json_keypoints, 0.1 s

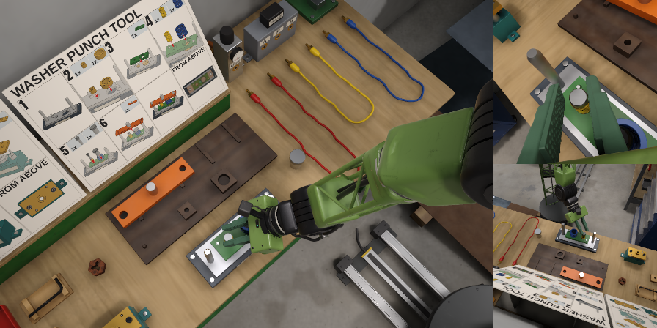R 951 117 108, 67 36 -65, 47 -88 0, 25. Camera 817 308 1118, 15 -34 -93, -92 -39 0
{"arm": {"points": [870.5, 73.7, 186.0, 940.4, 136.4, 108.1, 961.6, 97.0, 108.2]}}

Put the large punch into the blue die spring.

{"arm": {"points": [851.6, 56.8, 216.5, 922.5, 117.9, 138.2, 942.6, 78.6, 138.3]}}
